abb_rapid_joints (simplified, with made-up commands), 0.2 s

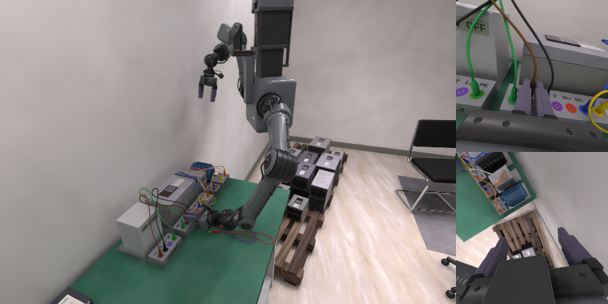R joints -1 141 46 139 -53 48 146, 312 -185 482, 18 5 -98, 61 -79 7, 94. L joints 53 72 -121 93 50 13 -107, 475 367 85, 82 -53 -22, -54 -84 0, 10. Torso joints 513. Base. Camera 417 1217 817, -14 -88 -45, -99 17 -2
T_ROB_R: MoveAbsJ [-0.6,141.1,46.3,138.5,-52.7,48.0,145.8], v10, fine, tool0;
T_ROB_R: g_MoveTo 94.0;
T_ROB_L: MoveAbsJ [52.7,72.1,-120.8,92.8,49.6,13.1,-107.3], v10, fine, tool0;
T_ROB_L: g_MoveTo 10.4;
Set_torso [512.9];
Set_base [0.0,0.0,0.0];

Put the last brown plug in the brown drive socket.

T_ROB_R: MoveAbsJ [-0.6,141.1,46.4,138.5,-52.7,48.0,145.8], v10, fine, tool0;
T_ROB_L: MoveAbsJ [53.8,70.6,-123.7,91.3,51.6,12.6,-106.2], v60, fine, tool0;
T_ROB_L: g_MoveTo 0.1;
